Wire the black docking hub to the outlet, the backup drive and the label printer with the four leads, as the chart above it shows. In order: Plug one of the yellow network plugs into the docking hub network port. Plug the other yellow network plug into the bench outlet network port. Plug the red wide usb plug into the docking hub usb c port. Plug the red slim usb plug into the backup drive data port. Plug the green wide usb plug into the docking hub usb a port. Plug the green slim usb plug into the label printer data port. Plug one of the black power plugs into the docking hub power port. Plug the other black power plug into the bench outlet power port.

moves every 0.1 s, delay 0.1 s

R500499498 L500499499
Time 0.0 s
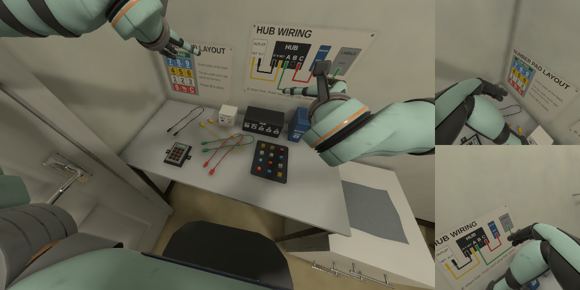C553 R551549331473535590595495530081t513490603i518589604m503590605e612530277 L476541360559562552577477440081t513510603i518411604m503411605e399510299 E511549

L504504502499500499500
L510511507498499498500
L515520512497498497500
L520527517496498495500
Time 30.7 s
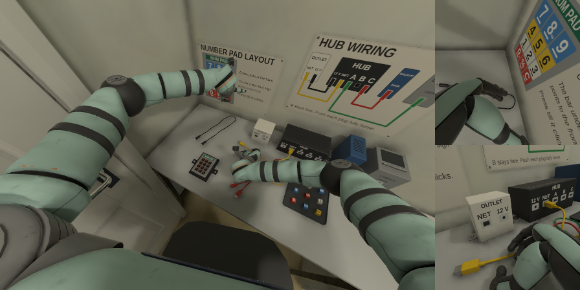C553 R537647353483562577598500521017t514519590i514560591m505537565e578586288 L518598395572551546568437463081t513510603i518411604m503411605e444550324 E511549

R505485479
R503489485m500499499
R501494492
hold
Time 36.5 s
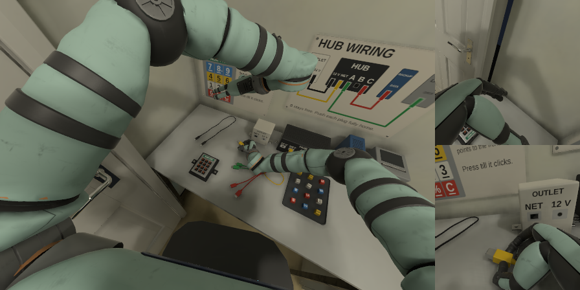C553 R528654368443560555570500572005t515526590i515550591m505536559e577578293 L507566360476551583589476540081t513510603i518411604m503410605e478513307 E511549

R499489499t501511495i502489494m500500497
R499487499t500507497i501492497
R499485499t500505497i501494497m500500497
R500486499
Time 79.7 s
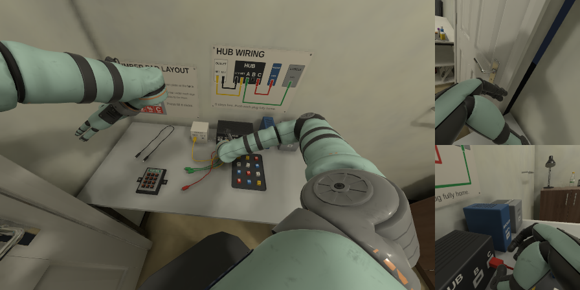C548 R538632374503562578600494500015t514520590i514559592m505537563e574570334 L418567330426551545538476589081t513510603i518411604m503410605e432514271 E468544

R479491483501482500500
R480492483501483501500
R480493484500483501500
R480494485500482501500
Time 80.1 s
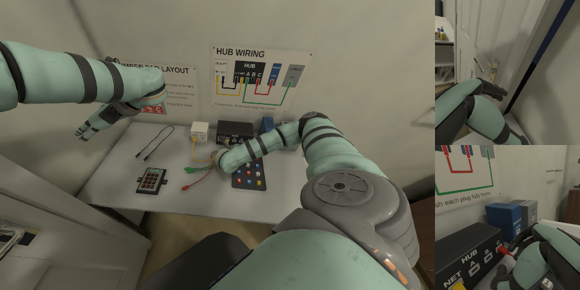C548 R528629367482562577596495527015t514520590i514559592m505537563e575569334 L418567330426551545538477589081t513510603i518411604m503410605e432514271 E468544

R481496485500482501500
R481497485500482501500
R482497485500482501500
R483498485500482501500
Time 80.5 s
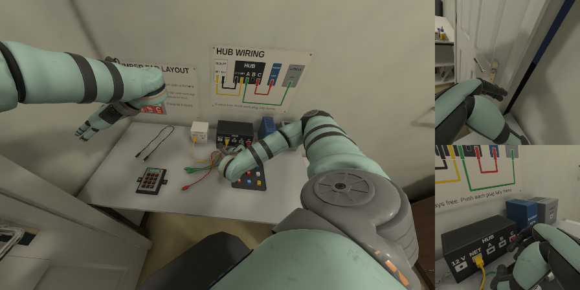C548 R518628361461561568585496552015t514520590i514559592m505537563e576567334 L418567330426551545538477589081t513510603i518411604m503410605e432514271 E468544

R483499486500482501500
R483500486499483500500
R483501487499482500500
R483502487500482501500
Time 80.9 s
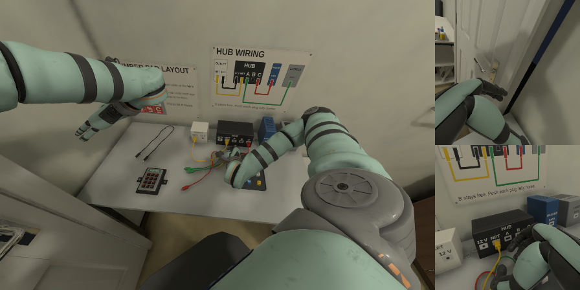C548 R510628355443562555568497573015t514520590i514559592m505537563e575564335 L418567330426551545538477589081t513510603i518411604m503410605e432514271 E468544

R483502487500482501500
R483502487499482500500
R484503487499482500500
R484504487499482500500
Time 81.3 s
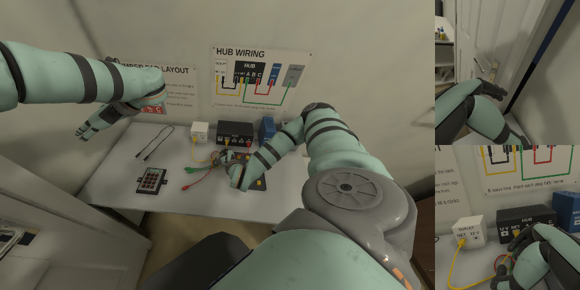C548 R502630349430561537545498589015t514520590i514559592m505537563e574561336 L418567330426551545538477589081t513510603i518411604m503410605e432514271 E468544

R484505488499482500500
R484505489499482501500
R484506488499482501500e490493504
R484506488500483500500
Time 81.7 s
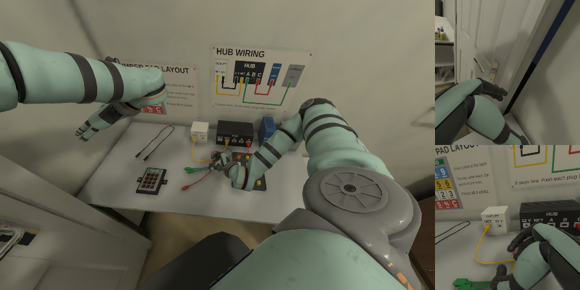C548 R495633343422561516519499598015t514520590i514559592m505537563e571559337 L418567330426551545538477589081t513510603i518411604m503410605e432514271 E468544

R484506489500483500500
R484508489499482500500
R484508488499482500500
R484508488500482500500
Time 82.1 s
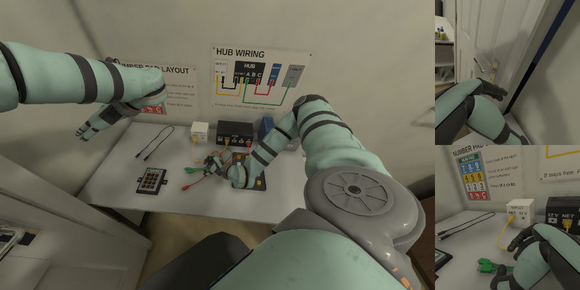C548 R487637338421561494492500600015t514520590i514559592m505537563e566558339 L418567330426551545538476589081t513510603i518411604m503410605e432514271 E468544

R484509488500482500500
R485509489499483500500
R487508490499485500500
R489507491500487500500
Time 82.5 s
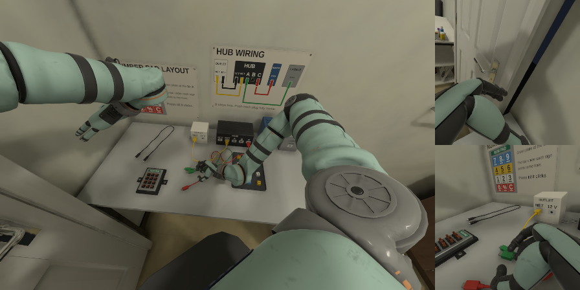C548 R481642333425561473466500594015t514520590i514559592m505537563e560559340 L418567330426551545538476589081t513510603i518411604m503410605e432514271 E468544

R491506493500490500500
R494504494500493500500
R497501496
R499499498500499500500
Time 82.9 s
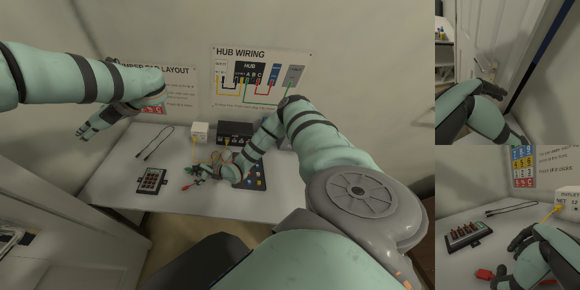C548 R478645330429561463454500589015t514520590i514559592m505537563e558560340 L418567330426551545538476589081t513510603i518411604m503410605e432514271 E468544

hold
hold
R492504494500499500500
R485511489
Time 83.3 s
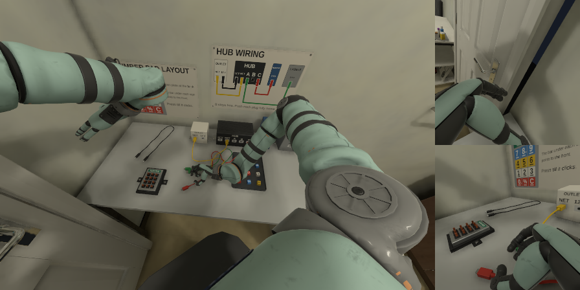C548 R477645330430561463453500588015t514520590i514559592m505537563e556561340 L418567330426551545538476589081t513510603i518411604m503410605e432514271 E468544

R482515486500499500500
R482516487500498500500
R488515491
R495512495501500500500
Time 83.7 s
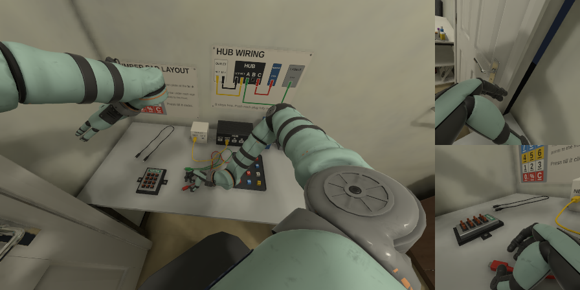C548 R470653324431560460451500587015t514520590i514559592m505537563e549569339 L418567330426551545538476589081t513510603i518411604m503410605e432514271 E468544

R499506497
hold
hold
R499499499
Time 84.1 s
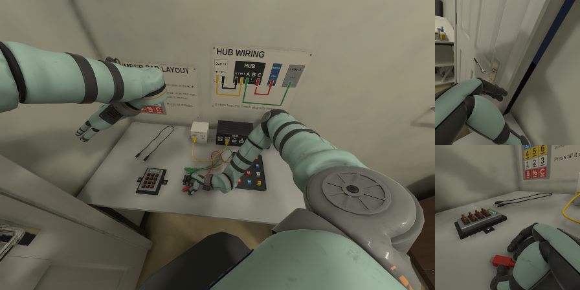C548 R469656324430560461451500587015t514520590i514559592m505537563e548571339 L418567330426550545538477589081t513510603i518411604m503410605e432514271 E468544

Rt500503500i500497500
Rt501505500i501495500
Ri501495500
Rt500499500i501495500
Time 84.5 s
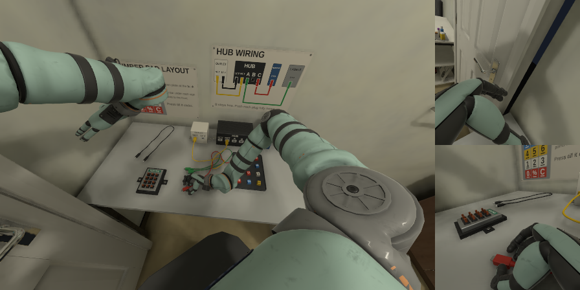C548 R469656324430560461451500587011t515523591i515556592m505537563e548571339 L418567330426551545538476589081t513510603i518411604m503410605e432514271 E468544

Rt499497500i500495500
Ri500495500
Ri501495500
Ri501495500
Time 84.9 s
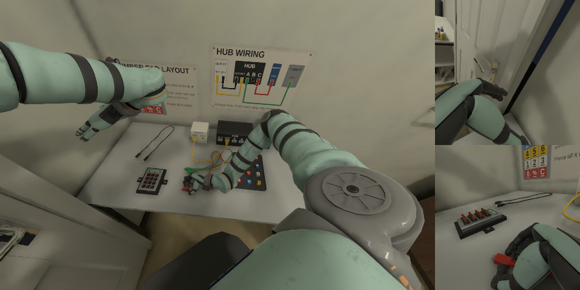C548 R469656324431561461451500587010t514521590i515550592m505537563e548571339 L418567330426551545538476589081t513510603i518411604m503410605e432514271 E468544

Ri501495500
Ri500495499
Rt500503499i500498498
Rt501508498i501495496m500500497
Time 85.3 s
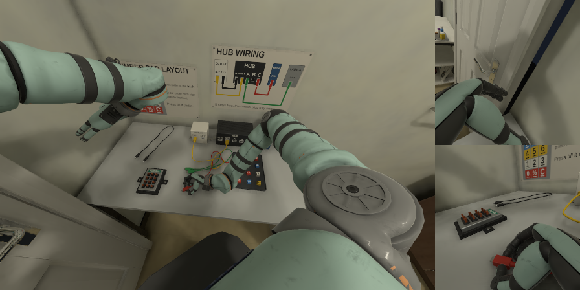C548 R469656324431561461451500587008t514521591i516545592m505537563e548571339 L418567330426551545538476589081t513510603i518411604m503410605e432514271 E468544

Rt501511497i502493495
Ri502492495
R500498499t500508496m500500497
R500495499t500509495i498490494
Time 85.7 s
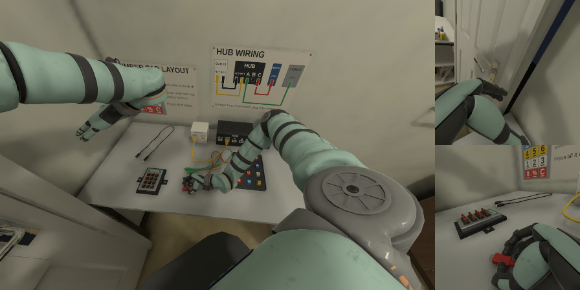C548 R469655324431561461451500587005t515524591i521545592m505537560e548571339 L418567330426551545538476589081t513510603i518411604m503410605e432514271 E468544

R499492499t501514493i496488493m500500497
R499489499t502510495i497489494
R500486498t502508496i501489494m500500498e499489503
R500485498t502506497i501490495m500500498
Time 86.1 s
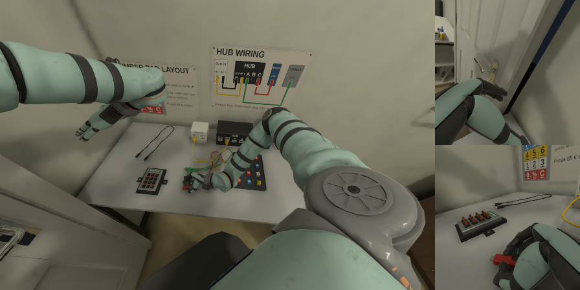C548 R469652324431561461451500587004t513525591i517547593m505537557e549568340 L418567330426551545538477589081t513510603i518411604m503410605e432514271 E468544

R499486499m500500498
Rm500500498
R500497498m500500498
R500498498
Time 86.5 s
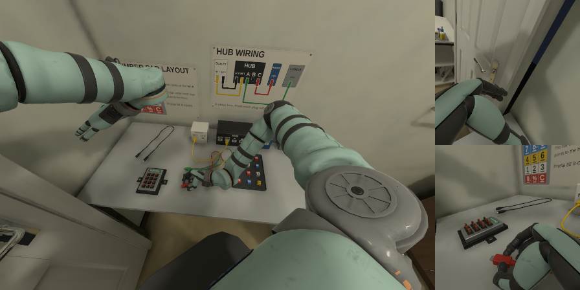C548 R469648324431561461451500587005t514525591i516547594m505537554e549565340 L418567330426551545538476589081t513510603i518411604m503410605e432514271 E468544

R500498499
R500497500
R503491503
R507484507
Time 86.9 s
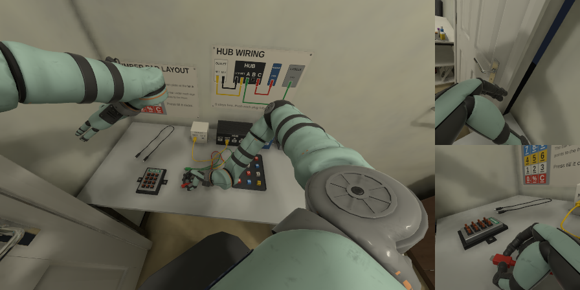C548 R470647324430560461451500587005t514525591i515547594m505537553e550563340 L418567330426551545538477589081t513510603i518411604m503410605e432514271 E468544

R512478513500501500500
R517473518500502500500
R525475525500504500500t500507496i502490493
R530481531500506500500t499509495i502489492
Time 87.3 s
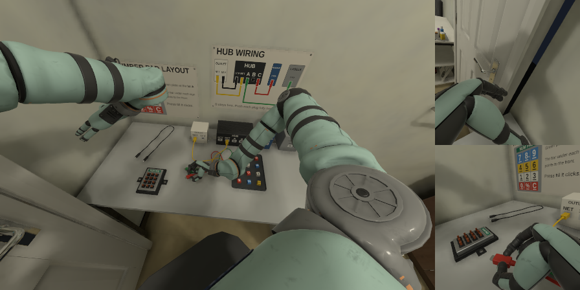C548 R478637333429561464454500589005t515525591i516547593m505537553e560553341 L418567330426551545538476589081t513510603i518411604m503410605e432514271 E468544

R533489535500508500500t500510495i503487492
R535496537500511500500t499506497i501491495m500501499e534497490
R536499537500515500500t500506497e530499490
R536499535501517500500i502490494
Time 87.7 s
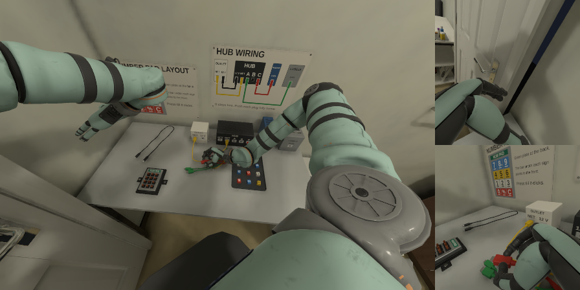C548 R493634350424561476470500595005t513525591i515547593m505538552e574549336 L418567330426551545538477589081t513510603i518411604m503410605e432514271 E468544

R534498532501518500500
R532498528501518499500t501508495i503488492
R531498524501519499500t501510495i503487492
R531498520500519500500t501511494i503486490
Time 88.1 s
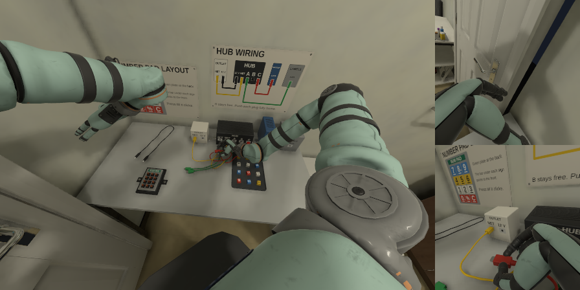C548 R508634364421561498498499600005t513525591i515547593m505538552e582548333 L418566330426551545538476589081t513510603i518411604m503410605e432514271 E468544

R531499514500519500500t501513493i503485489
R530499511501519499500t502514492i504483488
R529499508500519499500i503484488
R529498505500519499500
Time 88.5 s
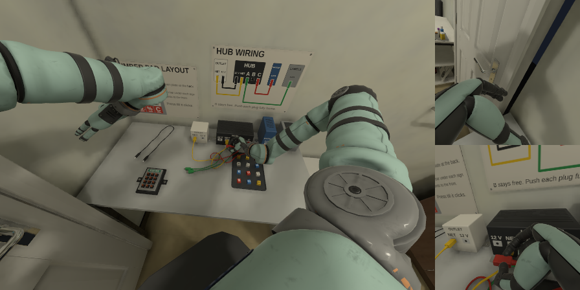C548 R522634371424561521526500597005t513525591i516547593m505538552e587547330 L418566330426551545538477589081t513510603i518411604m503410605e432514271 E468544

R528498502500519499500
R527498501501519499500
R526499499501519499500
R525499498500519500500e502501499
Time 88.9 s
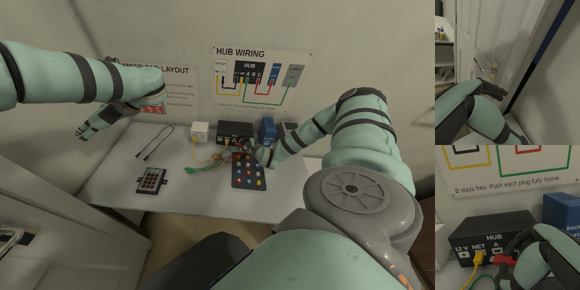C548 R535634373434562542553499585005t513525591i516547593m505538552e590548328 L418566330426551545538476589081t513510603i518411604m503410605e432514271 E468544

R524498498500519500500e500501500
R523498498500519499500
R522499497500519499500
R521499497500519499500
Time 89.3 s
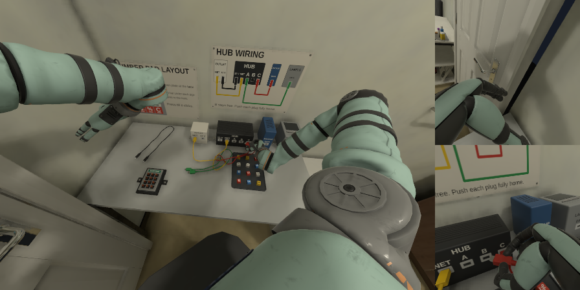C548 R546635373449563559575499566005t513525591i516546593m505538552e590549328 L418567330426551545538476589081t513510603i518411604m503410605e432514271 E468544

R520498498500519500500
R520498499500519500500
R521498499500518499500
R520499499500519499500
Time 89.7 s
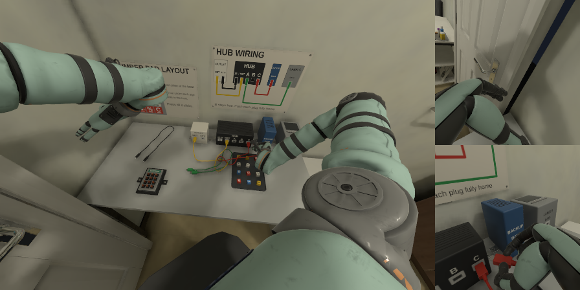C548 R556635373467563571591499542005t513525591i516546593m505538552e591550328 L418567330426551545538477589081t513510603i518411604m503410605e432514271 E468544

R519501500500519499500
R518503500500519499500
R517507501500519500500
R517511502499518500500t501512494i503485490
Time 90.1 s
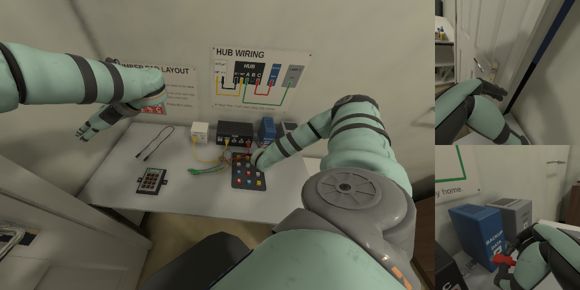C548 R565637374490563577599499514005t513525591i516546593m505538552e588554329 L418567330426551545538476589081t513510603i518411604m503410605e432514271 E468544

R514514503499516500500t501510495i502487492
R512515504500514499500t501511494i503486490e485513508
R509512503500511499500t501513493i503484489
R505508502500507500500
